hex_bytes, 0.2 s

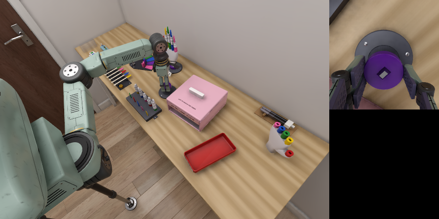R -90 654 671, 0 100 0, 13 0 99, 51. Base. Camera 1495, -12 79 60, 99 15 0

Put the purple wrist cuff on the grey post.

7FF800842800800800A72800800800
